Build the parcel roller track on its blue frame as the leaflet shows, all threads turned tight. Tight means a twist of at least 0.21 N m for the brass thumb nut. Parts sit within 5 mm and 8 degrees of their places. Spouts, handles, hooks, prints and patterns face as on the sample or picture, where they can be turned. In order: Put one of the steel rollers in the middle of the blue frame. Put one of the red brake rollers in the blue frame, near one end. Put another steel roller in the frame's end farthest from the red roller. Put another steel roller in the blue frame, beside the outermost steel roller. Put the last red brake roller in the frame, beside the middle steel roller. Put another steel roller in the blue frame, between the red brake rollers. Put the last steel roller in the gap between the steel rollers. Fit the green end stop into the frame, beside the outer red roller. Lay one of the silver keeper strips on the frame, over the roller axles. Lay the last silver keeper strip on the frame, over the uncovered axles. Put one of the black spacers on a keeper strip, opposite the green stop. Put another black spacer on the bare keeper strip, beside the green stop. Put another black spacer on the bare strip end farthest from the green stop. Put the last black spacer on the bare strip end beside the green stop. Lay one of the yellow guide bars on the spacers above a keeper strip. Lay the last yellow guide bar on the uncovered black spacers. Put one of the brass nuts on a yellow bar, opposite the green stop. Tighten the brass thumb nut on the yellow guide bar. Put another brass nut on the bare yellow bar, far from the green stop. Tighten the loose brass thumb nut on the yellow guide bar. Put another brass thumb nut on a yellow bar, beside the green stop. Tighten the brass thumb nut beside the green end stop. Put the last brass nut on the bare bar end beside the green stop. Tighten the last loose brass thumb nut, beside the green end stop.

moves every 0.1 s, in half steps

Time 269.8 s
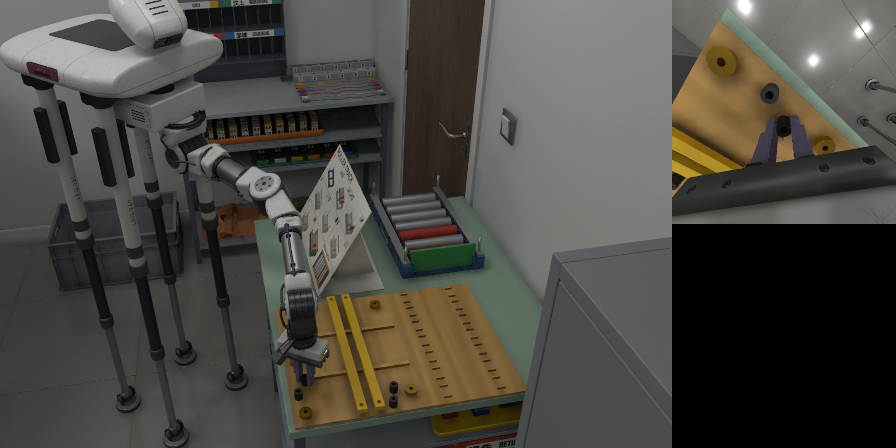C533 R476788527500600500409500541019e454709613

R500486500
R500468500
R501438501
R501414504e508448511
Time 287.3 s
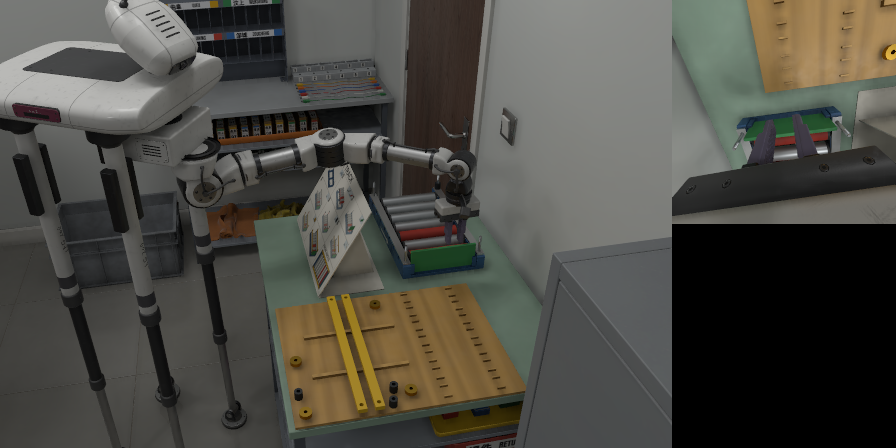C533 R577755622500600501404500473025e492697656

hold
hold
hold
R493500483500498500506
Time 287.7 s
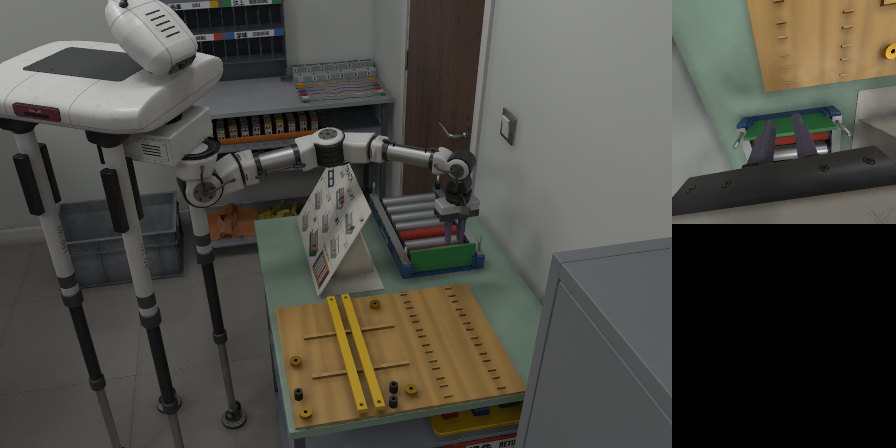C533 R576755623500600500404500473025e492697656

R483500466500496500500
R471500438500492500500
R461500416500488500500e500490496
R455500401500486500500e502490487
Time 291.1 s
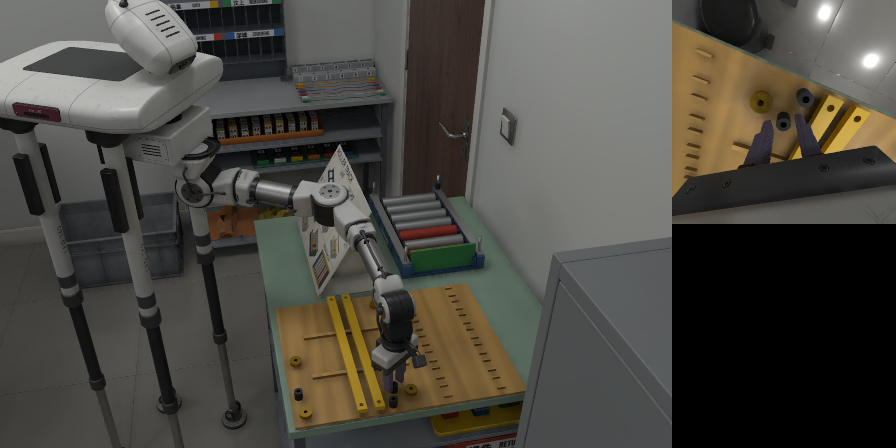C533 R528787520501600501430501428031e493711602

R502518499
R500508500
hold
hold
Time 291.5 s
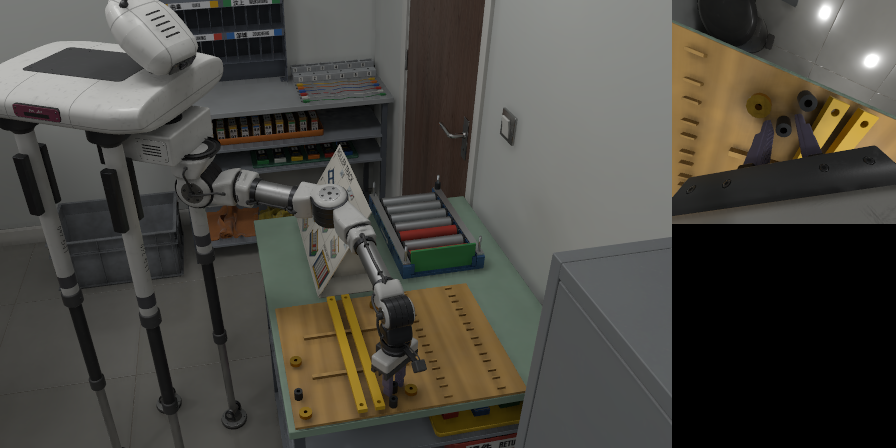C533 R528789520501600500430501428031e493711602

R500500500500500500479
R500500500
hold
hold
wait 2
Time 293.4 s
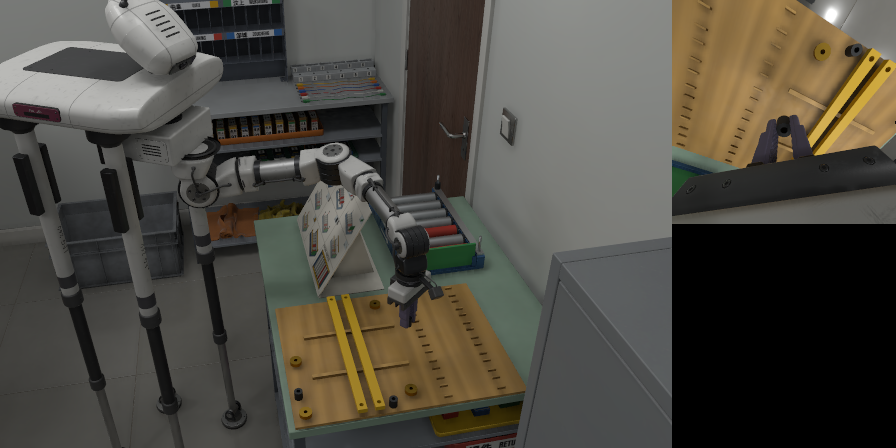C533 R538762550500600500437500423018e496696628

R526478606501492502500e493484583
R524484606501492502500e487484585
R520488608500494500500
R519490608500494500500
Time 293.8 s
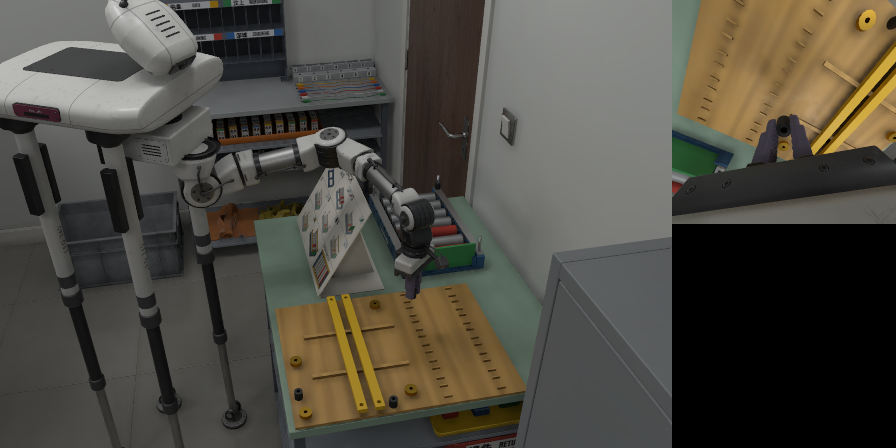C533 R543759573500600500440500420018e494693646

R515490610500494500500e478492581
R511492608501494502500e473488576
R510494609501494502500e471490573
R508496610500492500500e466494576
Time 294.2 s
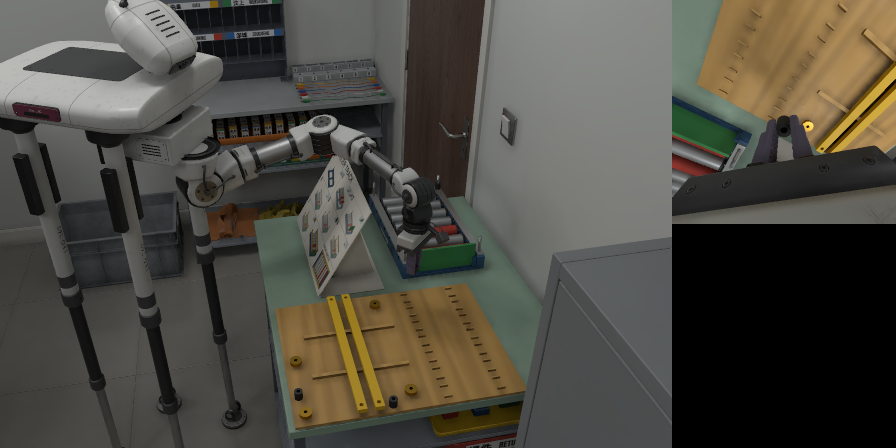C533 R546757595499600500444500417018e488691663

R506496611502492499500e463494573
R502496611502494499500e461496570
R499498610501494502500e459496566
R498500608500494500500e459496562
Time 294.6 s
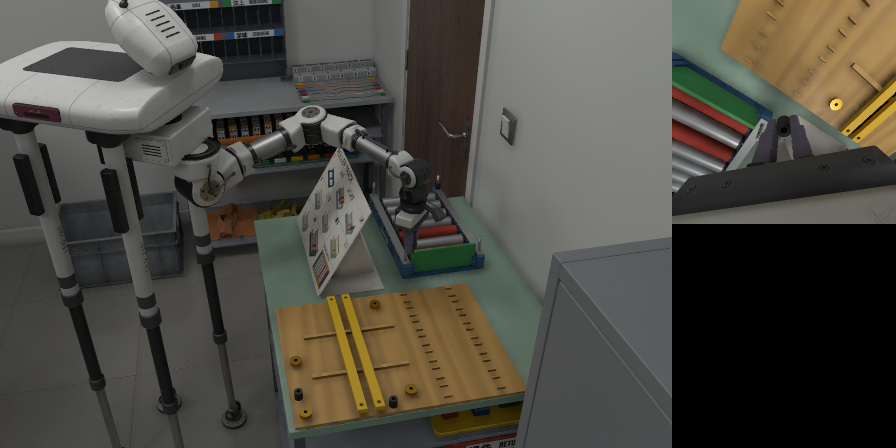C533 R546756618500600500448500414018e480690678

R496500600500494500500e458500557
R495500578500494500500e465502544
R495500553e479498525
R498500526
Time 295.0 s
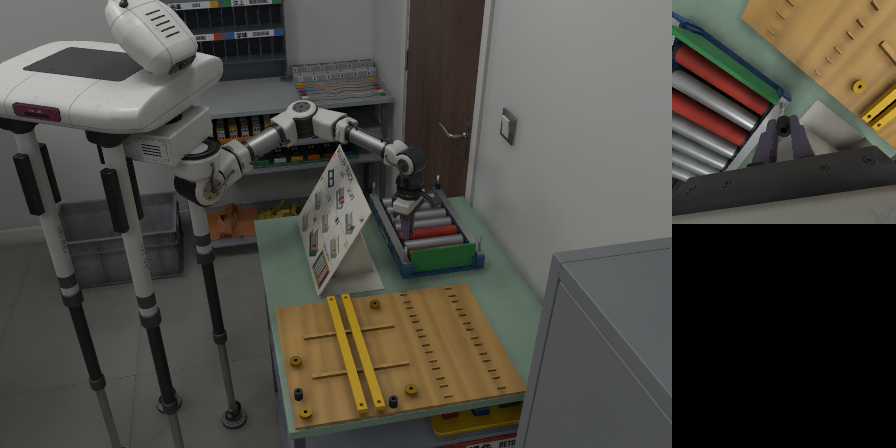C533 R546756632500600500451500413018e473690687

R499500510
hold
hold
R502510499
R502520499
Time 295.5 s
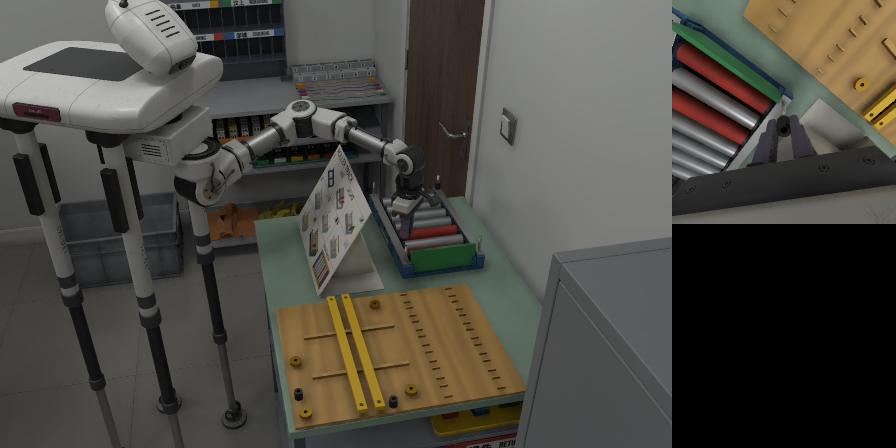C533 R545757633500600500451500413018e473690688

R500530500
R500532500
R500528500
R500522500
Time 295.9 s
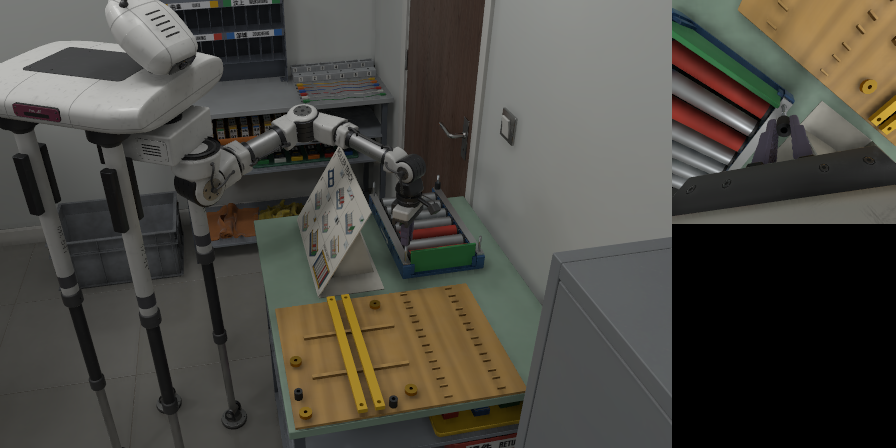C533 R546763633500600500451500413018e473694688

R500514500
R500508500
hold
hold
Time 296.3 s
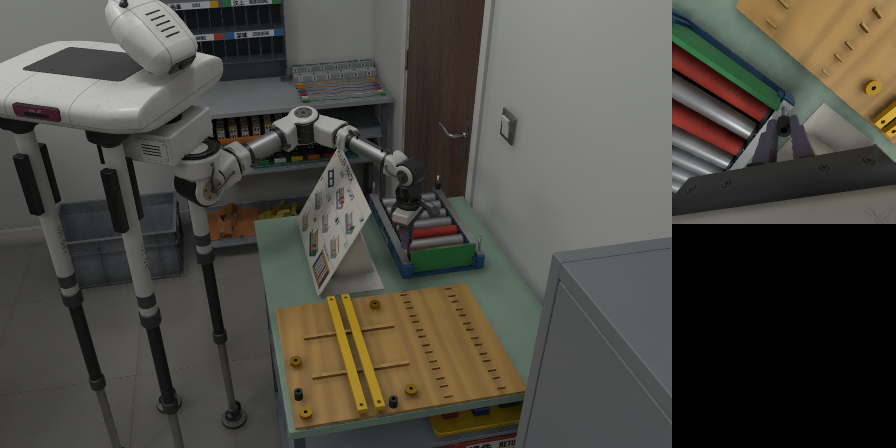C533 R546765633500600500451500413018e473695688

hold
R500506500
R500514500
R500518500
R500516500
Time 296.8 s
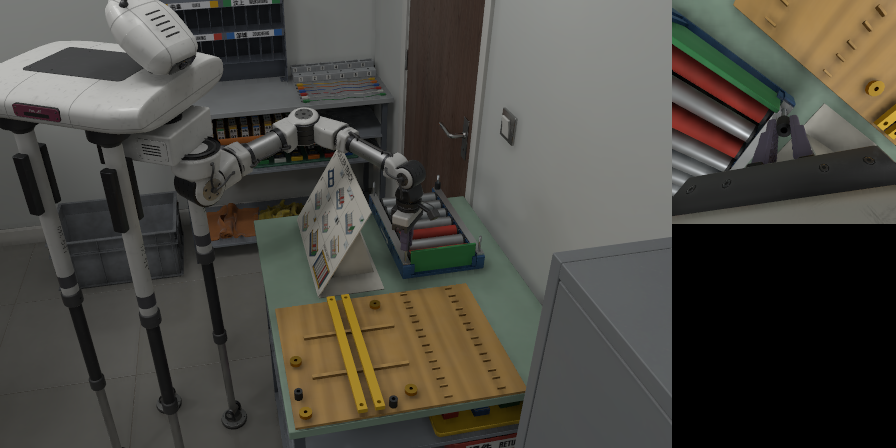C533 R545767633500600500451500413018e474696688

R499510498
R501504497
hold
R503500501
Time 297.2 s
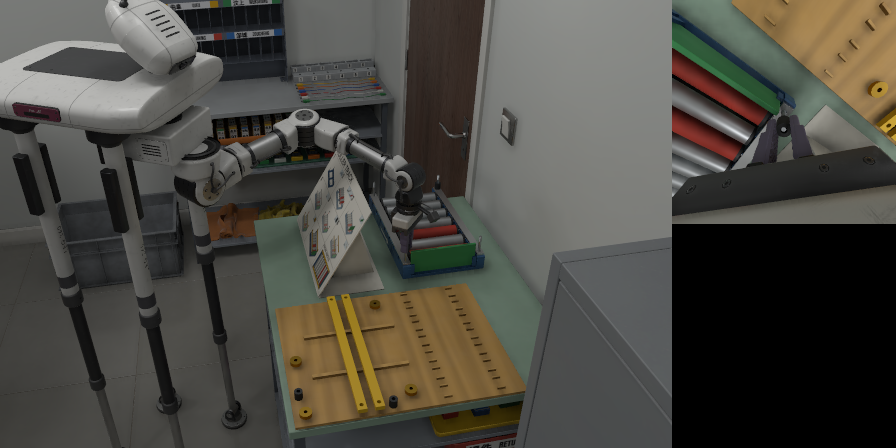C533 R545769633500600500451500413018e474697688

R499500503e498494501
R497502504e498492501
R496502502
R497502499
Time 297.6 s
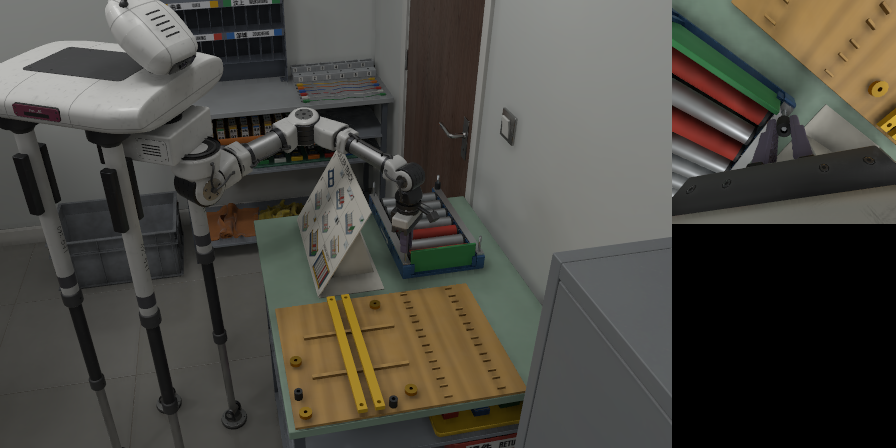C533 R545769633500600500451500413018e474696688

R499504498
R500506500
hold
hold
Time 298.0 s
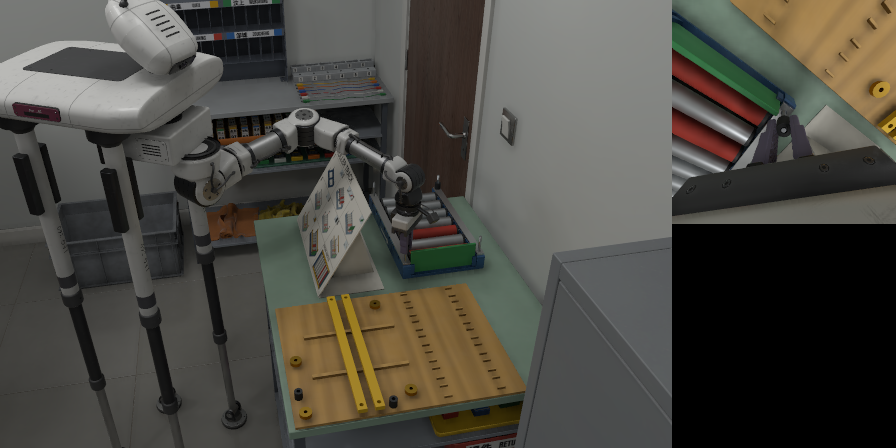C533 R545770633500600500451500413018e474696688

hold
R500508500
R500518500
R502528499
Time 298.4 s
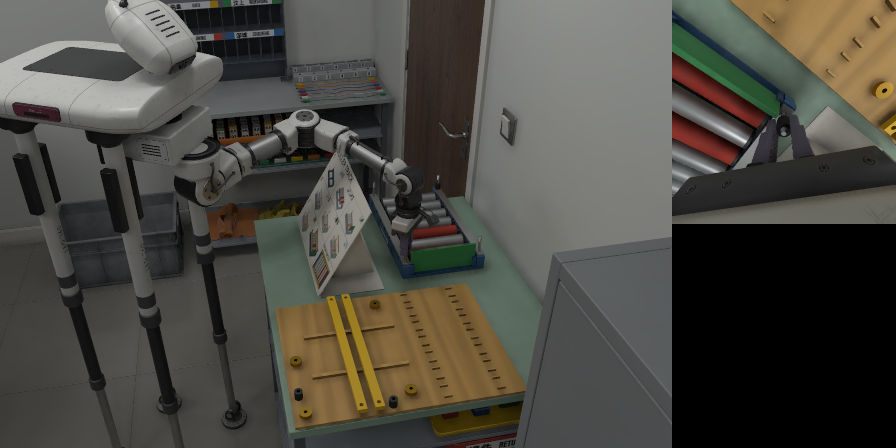C533 R545772633500600500451500413018e474697688

R500532500
R500526500
R500516500
R500506500
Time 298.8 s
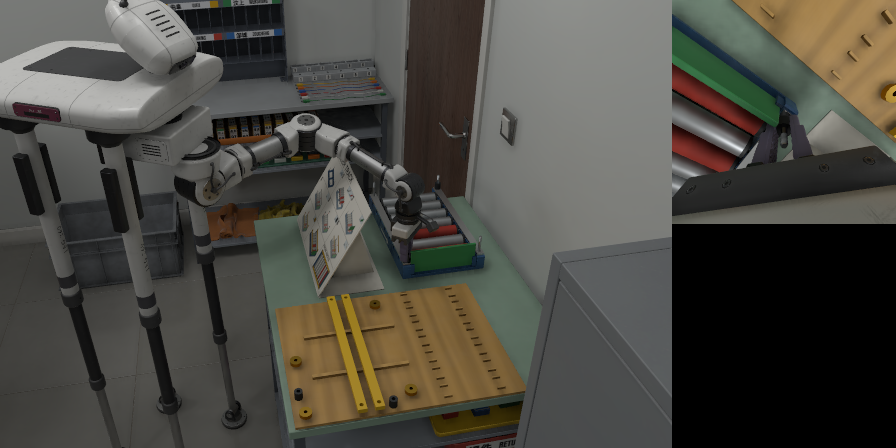C533 R545777633500600500451500413018e474700688

hold
hold
R500500500500500500510
R500500500500500500507
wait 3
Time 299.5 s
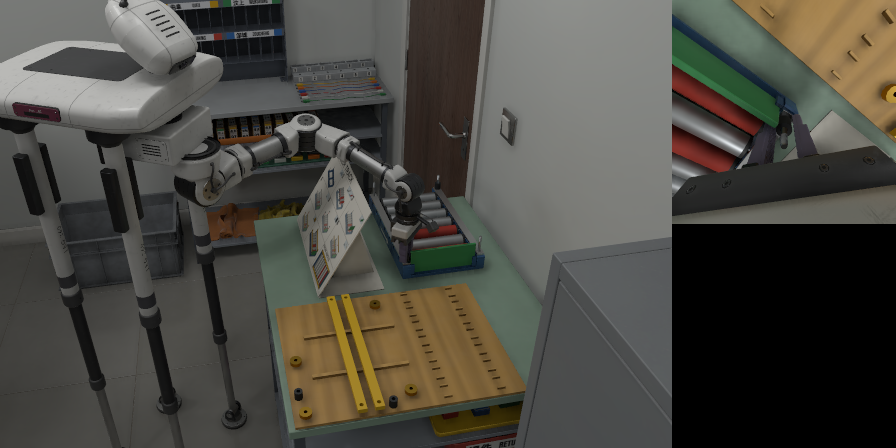C533 R545777633500600500451500413025e474701688

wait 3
R500488500
R500472500
R500446500e496468500
R498428496500500500506e495460498
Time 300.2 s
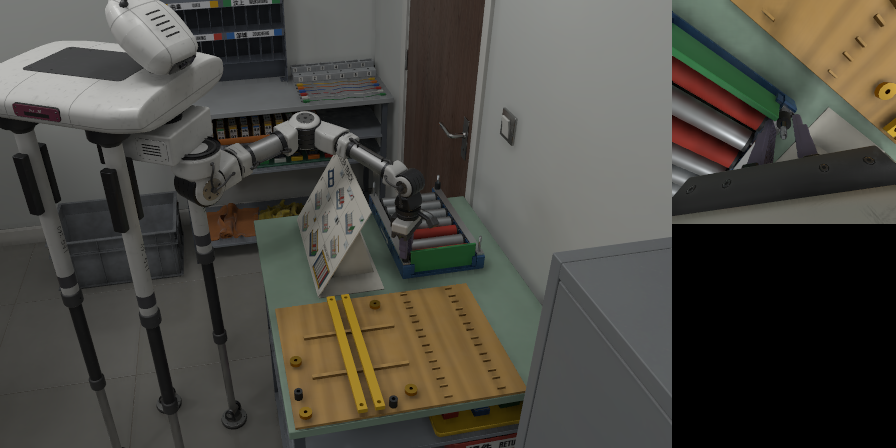C533 R545771633500600500451500413025e474698688

R490418482500502500500e496452493
R479420466500506500500
R466428441500508500500
R453446423501508502500
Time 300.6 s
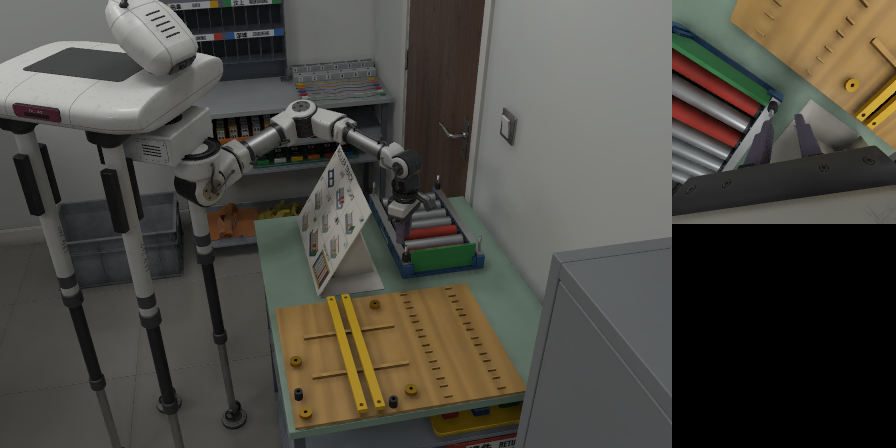C533 R541755627500600500448500414031e473689687

R445464409501508502500e512472475
R443476404500510500500e516474471
R439484401500510500500e518478467
R439490401498510501500e523486462
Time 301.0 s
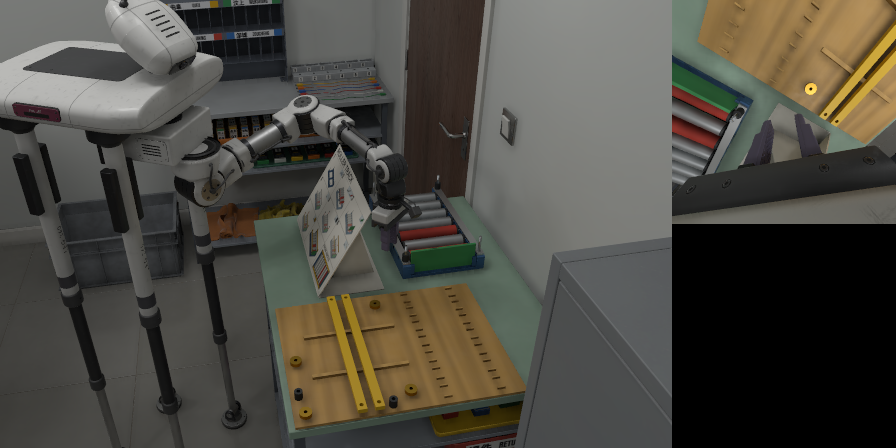C533 R529749607500600501443501418031e476683681

R439496401498508501500e526490456
R440498403500508500500e529492450
R439500401500510500500e531494444
R441502400498510501500e533498439
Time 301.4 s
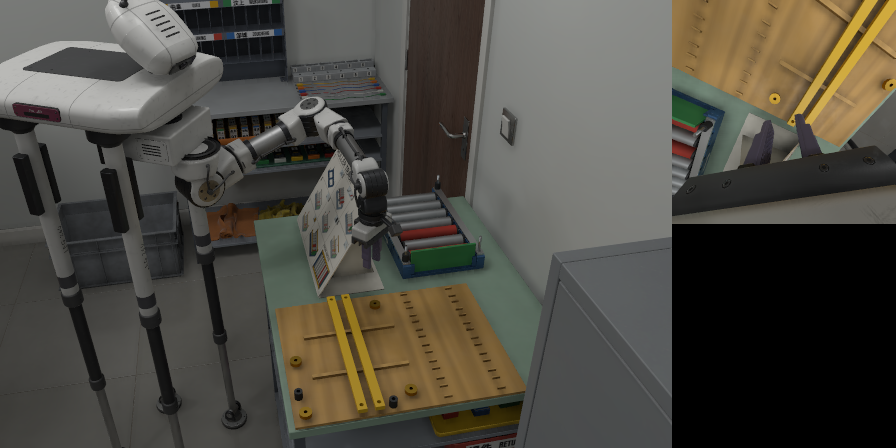C533 R517748587500600501437501422031e482681671

R441506400498510501500e531496433
R440506403500508500500e530496426
R439508401500510500500e528500423
R439510401498510501500e527504417
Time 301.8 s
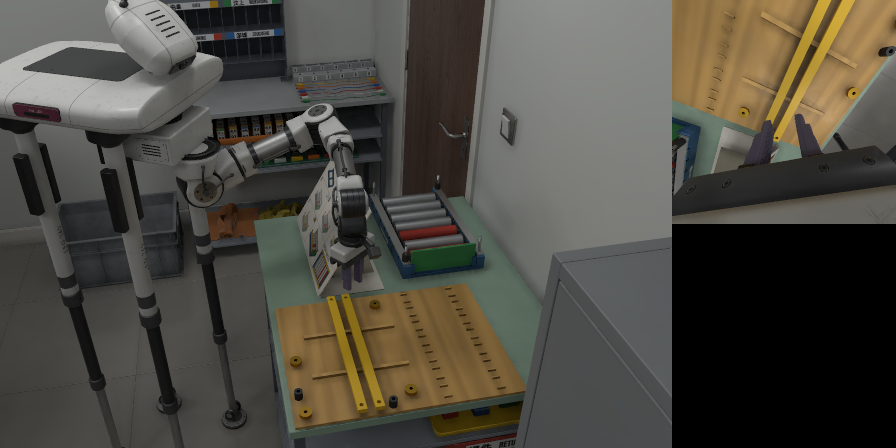C533 R504750566500600501432501426031e488681655

R440514403498510501500e524506411
R440518403500508500500e521508409
R440522403500508500500e517512406
R443526404500510500500e512516402
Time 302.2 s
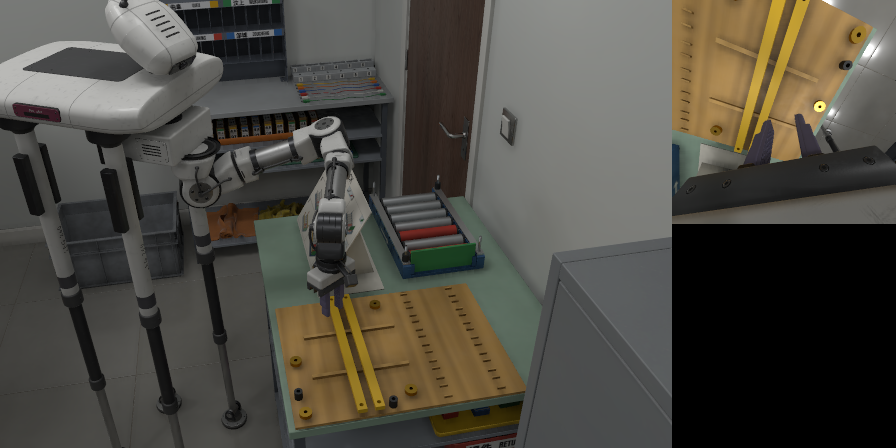C533 R491753546500600501428501431031e493682636

R444534406498510501500e508520402
R443542408498510501500e503524405
R447552415500508500500e499532407
R452562421500508500500e495538412
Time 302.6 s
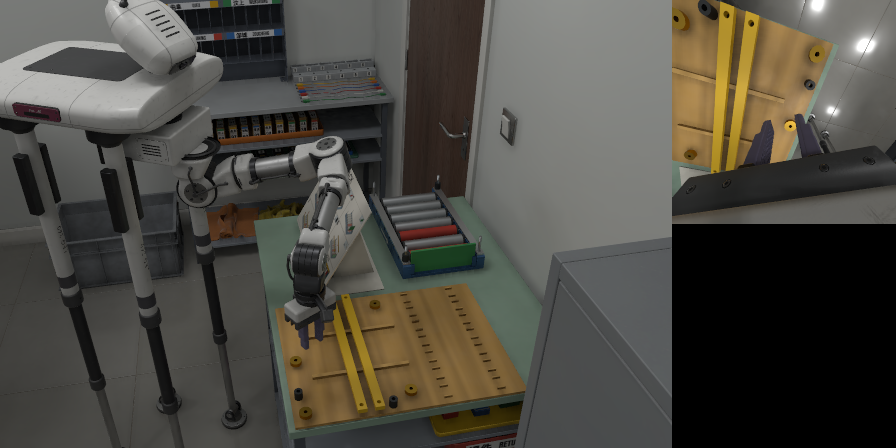C533 R480762527500600501423500436031e493687616

R460578435499508498500e494548423
R468584449497510499500e494550439
R481574469498508501500e496542459
R491552484
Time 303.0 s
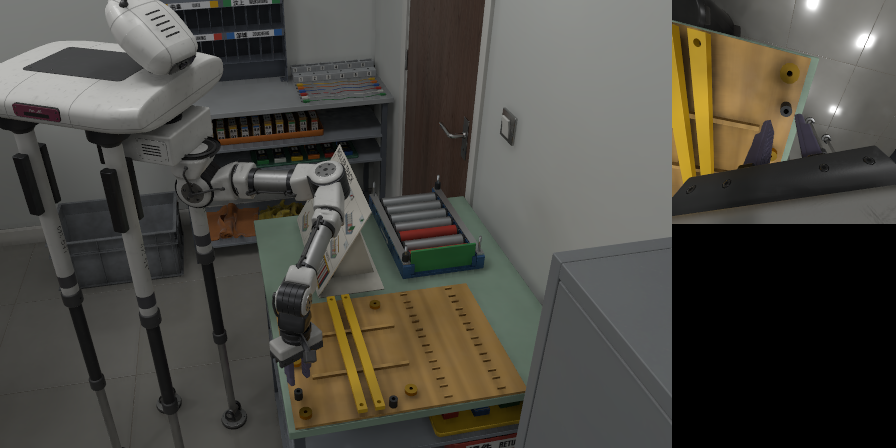C533 R473778517500600501419500441031e492697603

R497528495
hold
hold
R500498500500502500500
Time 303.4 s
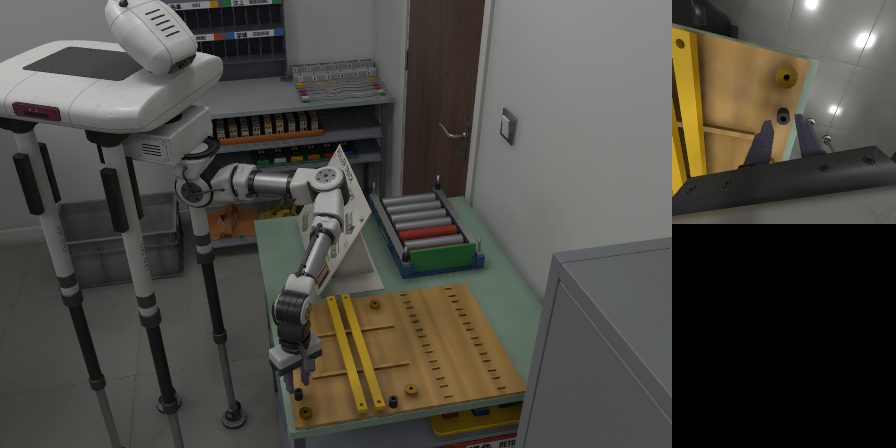C533 R472781516500600500419500441031e492699602

hold
hold
R500508500
R500518500
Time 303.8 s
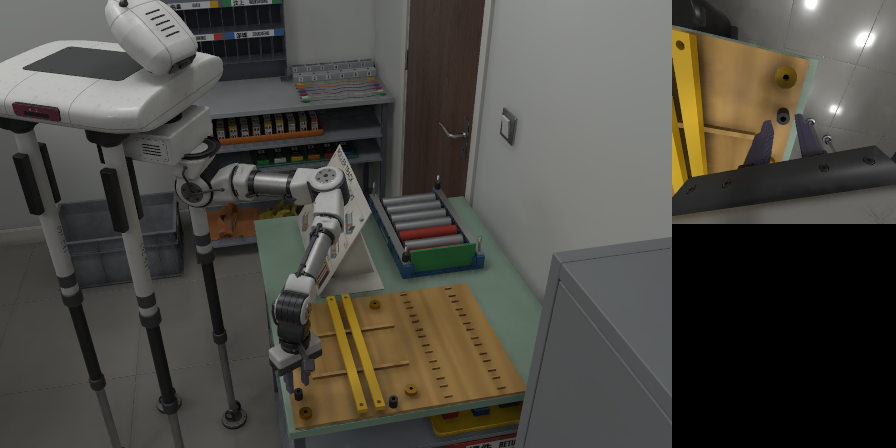C533 R472781516500600500419500442031e492699601

R500530500
R503534501
R500528500
R500518500
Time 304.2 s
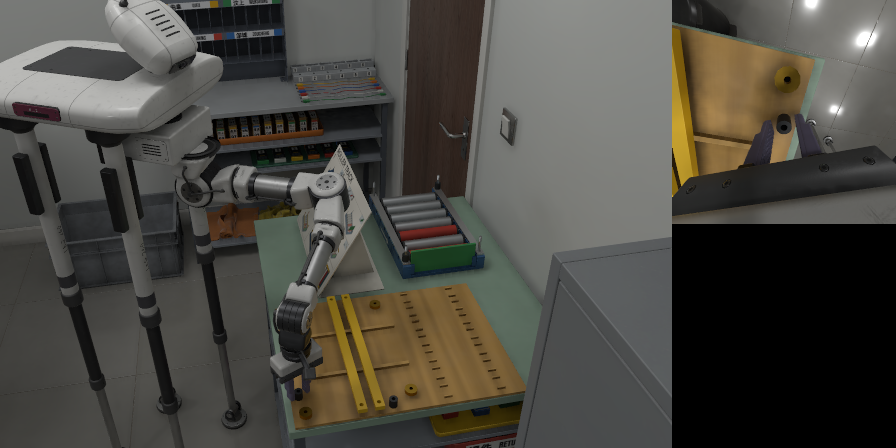C533 R472788516500600501419500442031e492703601

R500508500
hold
hold
R500500500499500498479
